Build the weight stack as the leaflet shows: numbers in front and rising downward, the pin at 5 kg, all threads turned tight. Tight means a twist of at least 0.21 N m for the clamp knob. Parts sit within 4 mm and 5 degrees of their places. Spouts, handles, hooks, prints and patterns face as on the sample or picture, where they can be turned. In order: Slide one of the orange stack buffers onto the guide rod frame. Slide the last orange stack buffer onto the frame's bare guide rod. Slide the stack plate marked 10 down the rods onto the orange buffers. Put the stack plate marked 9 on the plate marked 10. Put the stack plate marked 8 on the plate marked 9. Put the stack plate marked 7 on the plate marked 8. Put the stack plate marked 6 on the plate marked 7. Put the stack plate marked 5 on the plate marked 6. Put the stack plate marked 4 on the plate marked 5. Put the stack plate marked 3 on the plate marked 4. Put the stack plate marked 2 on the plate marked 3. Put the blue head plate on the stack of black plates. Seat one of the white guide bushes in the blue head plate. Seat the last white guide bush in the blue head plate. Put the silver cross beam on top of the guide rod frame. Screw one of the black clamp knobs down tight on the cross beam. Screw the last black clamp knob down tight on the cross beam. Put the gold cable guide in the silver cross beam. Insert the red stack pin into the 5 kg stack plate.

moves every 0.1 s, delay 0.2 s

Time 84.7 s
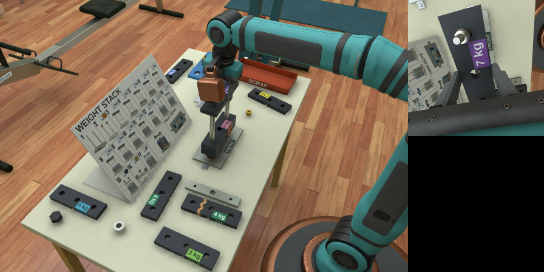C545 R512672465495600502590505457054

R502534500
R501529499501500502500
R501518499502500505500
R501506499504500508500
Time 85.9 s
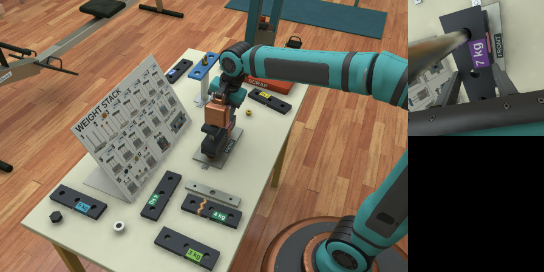C545 R513691465482598508588520458055

R501522499
R501526499
R501523499
R502516500
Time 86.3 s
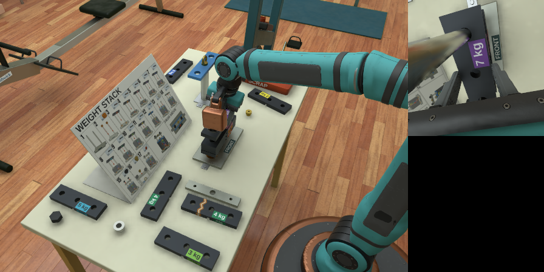C545 R512697465487599506589515457055

R502507500
hold
R501497499
hold
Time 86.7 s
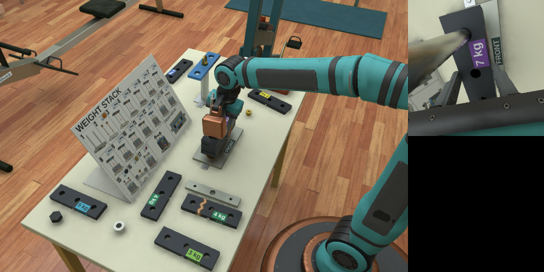C545 R513703465487599506589514457055

hold
R501500499500500500524
hold
hold
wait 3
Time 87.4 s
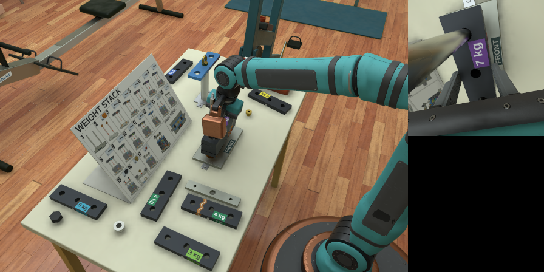C545 R513703465487599506589514457055

hold
hold
R500492500
R500482500
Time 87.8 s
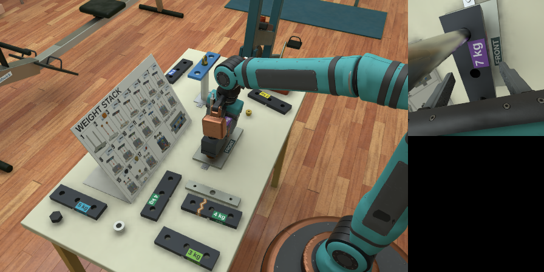C545 R513704465487599506589514457079

R501465500
R501447499
R501433499
R501424499
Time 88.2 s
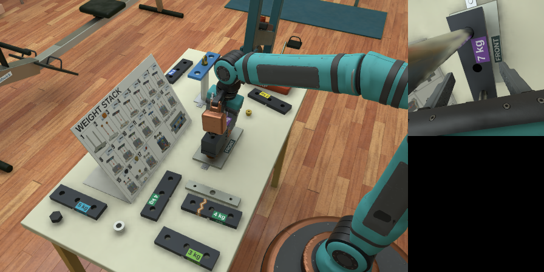C545 R512694465487599506589514457079

R499423501500500500496
R496425505500499500500
R489432512500498500500
R480441523500497500500
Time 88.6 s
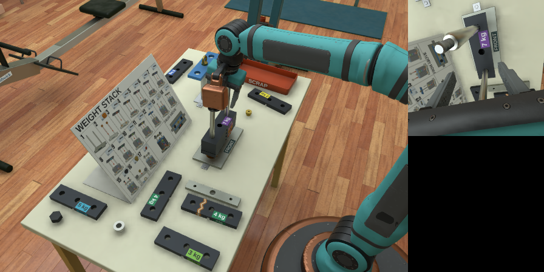C545 R512669465487599506589515457075

R469453535500496500500
R460465547500495499500
R456479557500494499500
R455492563500495499500
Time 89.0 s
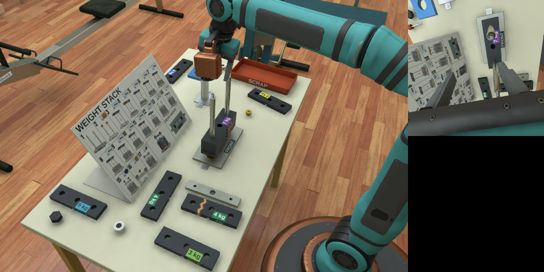C545 R505652473486599505591514461075

R457504567500496499500
R461514568500497499500
R465523569500498499500
R471530569500499499500
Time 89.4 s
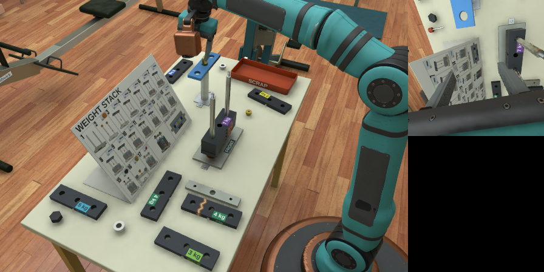C545 R488650497488599504593513466075

R477535568500500498500
R483540566500500498500
R488543565500499498500
R493546564500499498500
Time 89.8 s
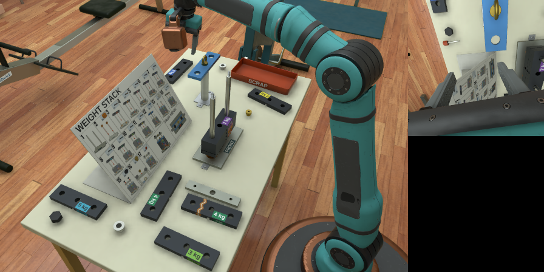C545 R479662521490599503594510467075

R497546565499498497500
R499546565499498497500
R498545566499499496500
R495544566500501496500
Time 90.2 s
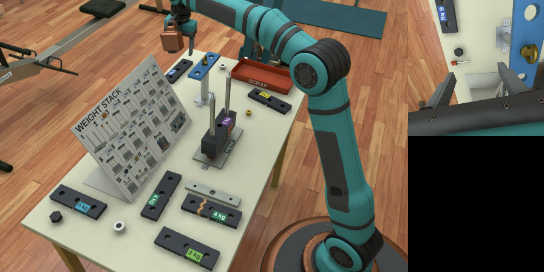C545 R476676540493600501595507468075

R492545564500504496500
R489547562500508497500
R488550555500511498500
R489553547500512498500
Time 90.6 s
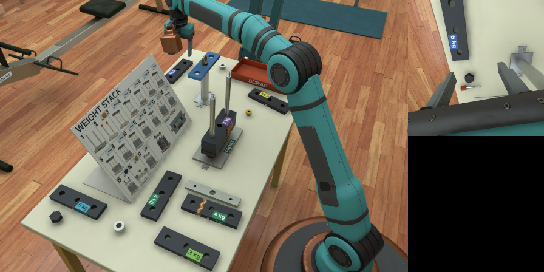C545 R474692563498600500594502467075

R491551533500510499500
R495543520500507499500
R499529509
hold
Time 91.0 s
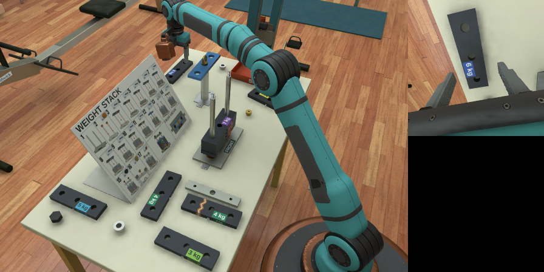C545 R470710578500600500589500455075

R501504500
hold
hold
R500508500
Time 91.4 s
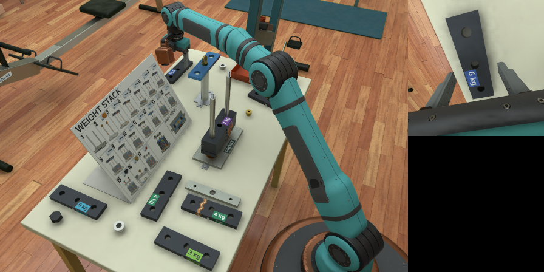C545 R470716580500600500588500453075

R500516500
R500524500500500501500
R500524500
R501515500
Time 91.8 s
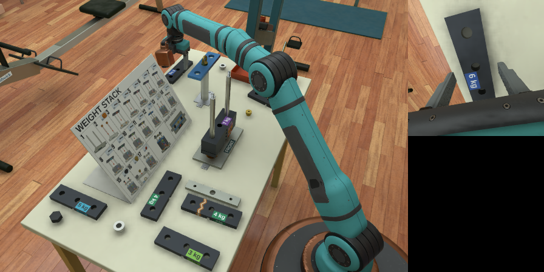C545 R469721580500600500588500453075

R501507500
hold
R501498499500500500475
hold
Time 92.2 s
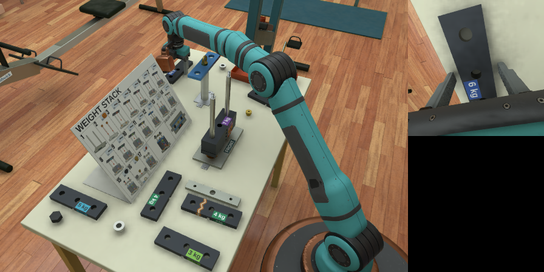C545 R469725580500600500588500453075

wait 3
R501498500500500500494
hold
hold
R501488499
R501476498500502500500
R502456493501507500500
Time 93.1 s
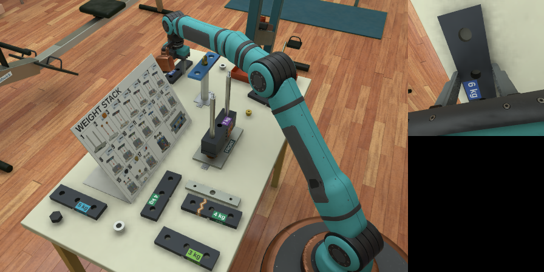C545 R469725580500600500588500453054

R504440488501514501500
R505427480501521501500
R506424475501527501500
R508426470501532500500
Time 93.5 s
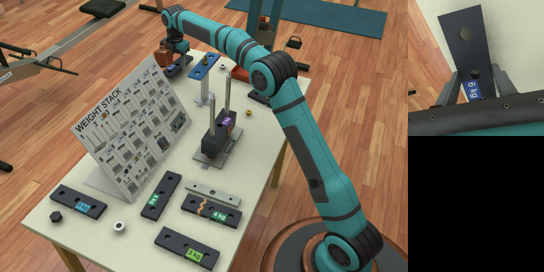C545 R469715578500600500585500447054

R510432466501535500500
R512437463500536500500
R514441460500537501500
R516445458501538501500
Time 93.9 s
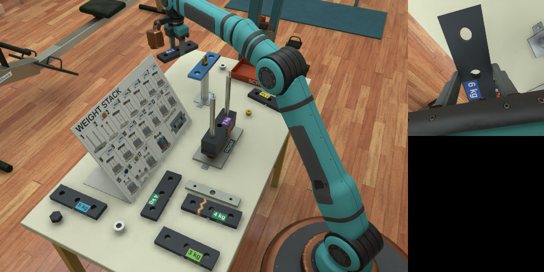C545 R472689568500600501556501417054

R518448455501539500500
R520451453501539500500
R522454451500539500500
R524457450500539500500
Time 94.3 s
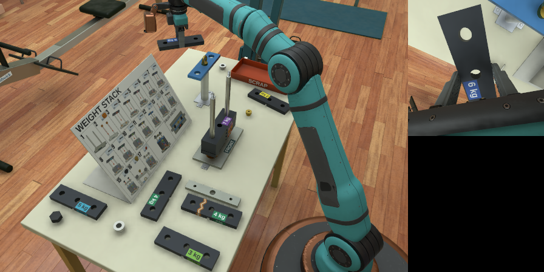C545 R477672553500600502514502401054

R526459448500538500500
R527461447500538500500
R527463445500538501500
R527465444500538501500
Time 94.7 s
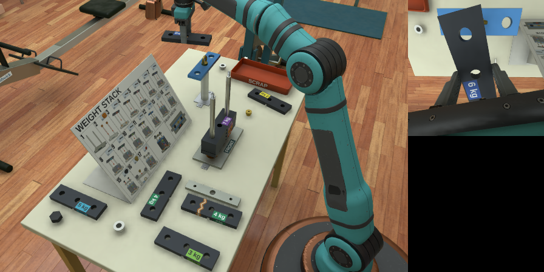C545 R485659536501600501468502405054

R528466443500538501500
R528469443500538500500
R528471442500538500500
R527475441500538500500
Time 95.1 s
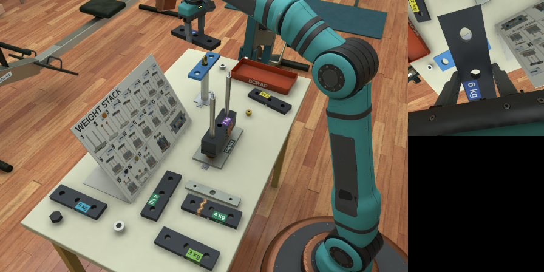C545 R494648517501600501429501430054

R526478440500538501500
R525483440500539501500
R523488440500540501500
R521495440500540500500
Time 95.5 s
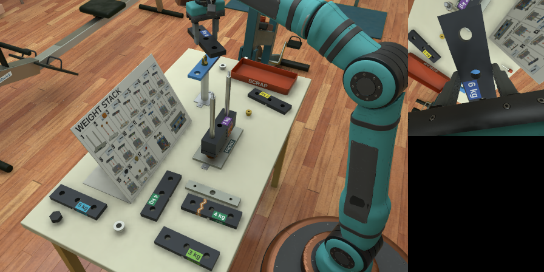C545 R502642500501600501407501463054

R520502442500540500500
R517512445500537500500
R514521452500533501500
R510526466500523501500
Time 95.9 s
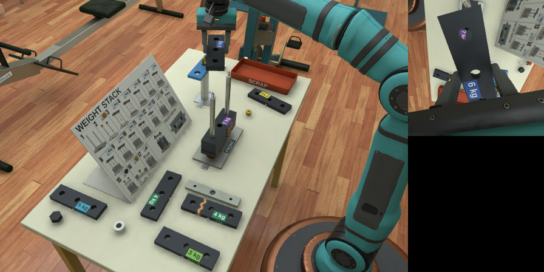C545 R509641480500600501401500511054

R506525479500514500500
R503516491
R501506496500502500500
hold
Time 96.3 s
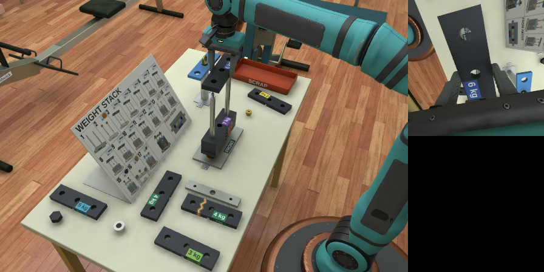C545 R513650467500600501409499541054

hold
hold
R501503500499500500500
R501510500
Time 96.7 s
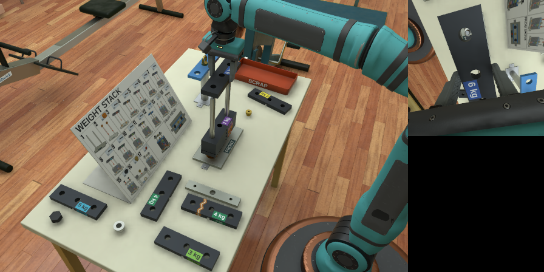C545 R513652466500600501410499543054

R501516500499501500500
R501516499
R501516499
R502517499499500499500
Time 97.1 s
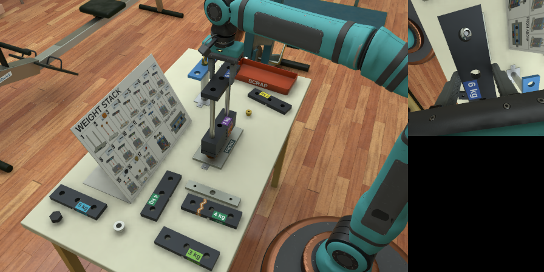C545 R513656466500600500410500543054

R501524499499500498500
R501533499498500496500
R501539499498500495500
R501540499497500495500
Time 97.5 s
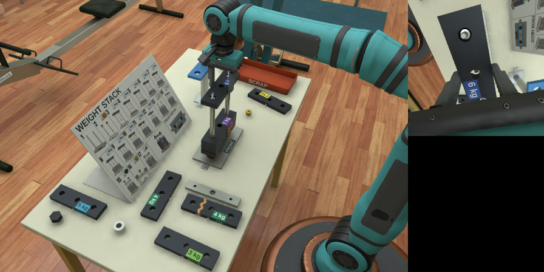C545 R513664466501600499410501544054

R502538499498500496500
R502537499
R502533499
R501528499499500498500
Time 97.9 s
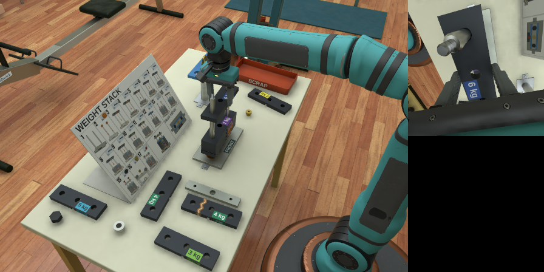C545 R513679466507600496410508544054

R501516499497500495500
R501506499496500492500
R501499499495500490500
R502497500495500490500
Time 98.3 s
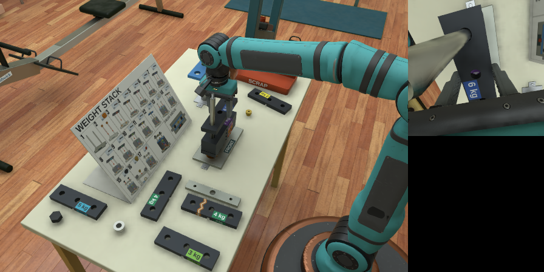C545 R513690466509599496410510543054

hold
hold
R502498500500500500500
R502500500502500503500
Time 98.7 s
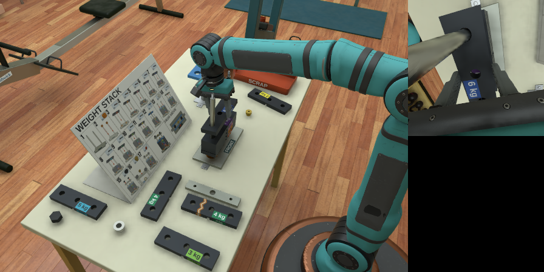C545 R513690466517598492412519543055

R502509499502500504500
R501517499502500504500
R501521499
R501519499
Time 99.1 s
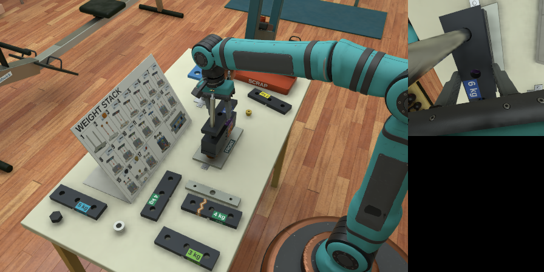C545 R513693466514599493411516543055

R501510499
hold
hold
hold
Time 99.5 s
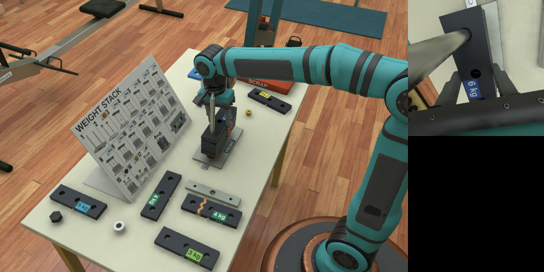C545 R513699466513599494411514543055

R502501499500500499524
hold
hold
R501499500
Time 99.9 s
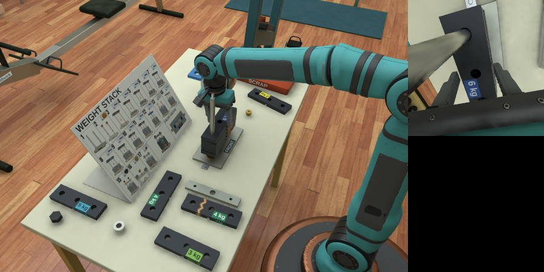C545 R513700465513599494411514543072

R501492500
R501481500
R501463500
R501444500
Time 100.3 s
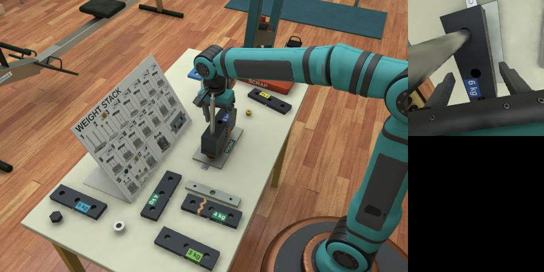C545 R513699466514599494411515543079

R501431500500500501496
R501425499
R498428497499498500500
R492433495499493500500
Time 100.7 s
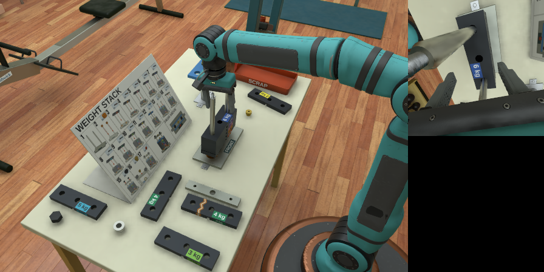C545 R513678466513599494411514543075

R480441488499487499500
R467448479499480500500
R454458467499475500500
R446471458498473500500
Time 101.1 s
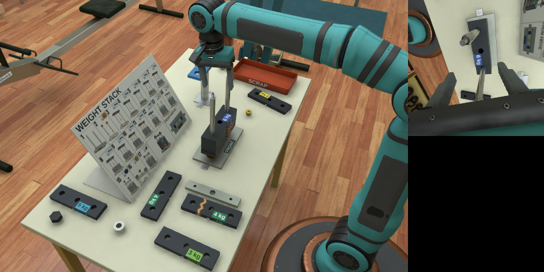C545 R509659464514599495407515535075

R441485450498473500500
R440497446498475499500
R440505443499476500500
R442511442499477500500
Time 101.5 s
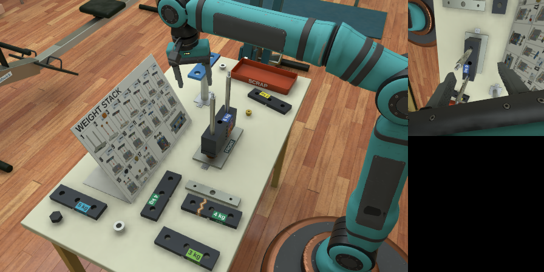C545 R491649450515599498401516505075

R442516441499478500500
R443519441499479500500
R442521442499479500500
R442523443499479500500
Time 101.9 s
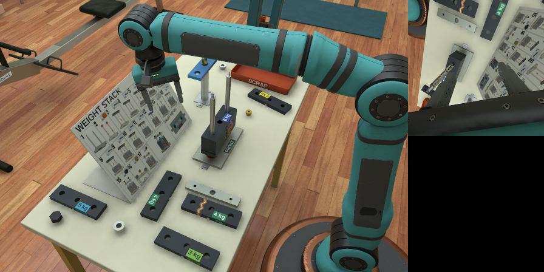C545 R468654428517599502405517475075

R442523445499479500500
R440525447500478500500
R438525451500476501500
R434525455500474501500
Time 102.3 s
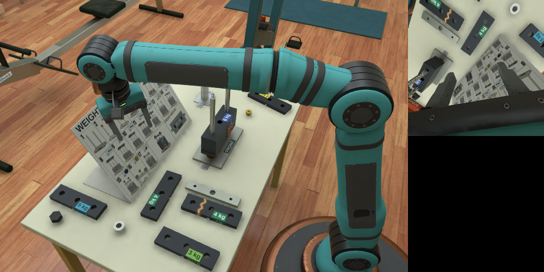C545 R451660412517598505412517455075

R432527463500473501500
R429530472500472501500
R430537484501473501500
R433544496501476502500
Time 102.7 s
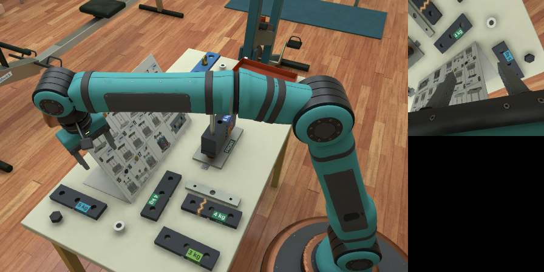C545 R426670396514598511433517428075

R443555506501480502500
R455565514500485502500
R469572518500489501500
R482574518500493501500
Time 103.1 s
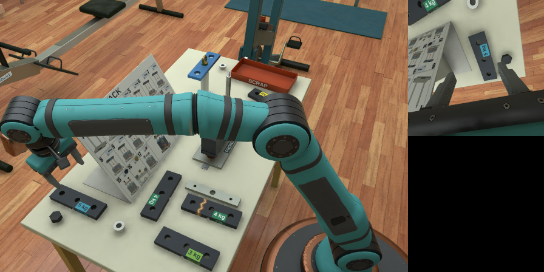C545 R405687397509598515452517414075

R493566515
R499552511
R502533507
R502516504
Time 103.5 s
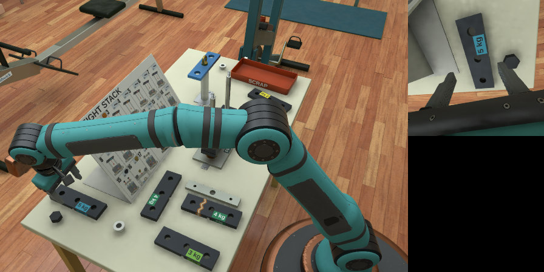C545 R400711402508599515458517411075

hold
hold
R501499499
hold
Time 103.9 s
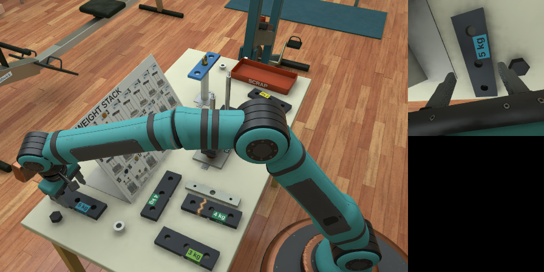C545 R401715403508599515458517411075

R501502499499500501500
R501508499497499502500
R501514499495499503500
R501517499493500504500
R501517499492500504500
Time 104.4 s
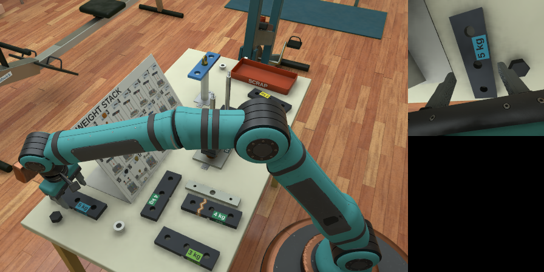C545 R401718403506599512458514410075

R501515500492500504500
R501512500493500504500
hold
hold
